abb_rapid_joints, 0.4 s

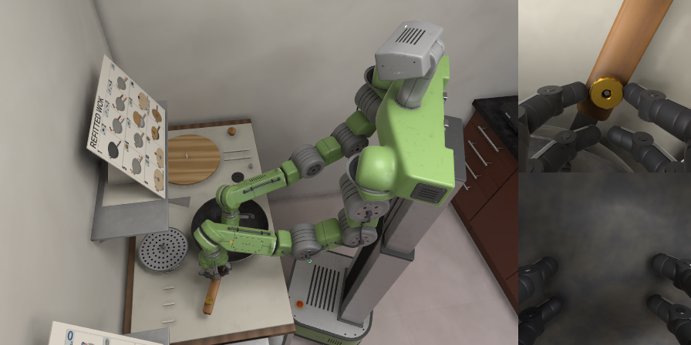R joints -40 24 39 23 32 -103 -34, 490 148 31, 1 1 -100, -28 96 1, 70, tips 18 -43 146, 18 44 147, -18 43 146, -18 -43 147. L joints 20 -8 54 63 55 -142 -116, 476 345 104, 0 0 -100, 87 49 0, 26, tips 18 21 147, 18 -21 147, -18 -10 143, -18 10 143. Torso joints 776. Base. Camera 200 825 1327, 16 -61 -78, -96 -29 2
T_ROB_R: MoveAbsJ [-40.0,23.5,38.7,23.4,32.1,-102.6,-34.4], vmax, fine, tool0;
T_ROB_R: g_MoveTo 70.4;
T_ROB_R: Set_thumb [18.3,-42.9,146.5];
T_ROB_R: Set_index [18.4,43.5,146.9];
T_ROB_R: Set_middle [-18.4,42.8,146.4];
T_ROB_R: Set_ring [-18.4,-42.8,146.8];
T_ROB_L: MoveAbsJ [20.4,-7.7,54.1,63.3,55.5,-142.0,-115.7], vmax, fine, tool0;
T_ROB_L: g_MoveTo 25.9;
T_ROB_L: Set_thumb [18.5,21.0,147.3];
T_ROB_L: Set_index [18.4,-20.9,146.6];
T_ROB_L: Set_middle [-18.4,-10.0,142.9];
T_ROB_L: Set_ring [-18.4,10.2,142.6];
Set_torso [775.6];
Set_base [0.0,0.0,0.0];

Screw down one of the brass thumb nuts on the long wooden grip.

T_ROB_R: MoveAbsJ [-39.9,24.4,36.4,22.9,31.4,-100.7,-35.2], vmax, fine, tool0;
T_ROB_R: g_MoveTo 70.6;
T_ROB_R: Set_thumb [18.1,-43.3,146.6];
T_ROB_R: Set_index [18.4,44.2,147.9];
T_ROB_R: Set_middle [-18.4,42.9,146.5];
T_ROB_R: Set_ring [-18.4,-38.7,148.2];
T_ROB_L: MoveAbsJ [21.6,-7.5,61.3,52.4,50.6,-135.0,-71.0], vmax, fine, tool0;
T_ROB_L: g_MoveTo 29.9;
T_ROB_L: Set_thumb [18.4,23.0,146.3];
T_ROB_L: Set_index [18.4,-22.6,146.5];
T_ROB_L: Set_middle [-18.4,-21.4,146.6];
T_ROB_L: Set_ring [-18.4,21.6,146.3];
Set_torso [774.7];
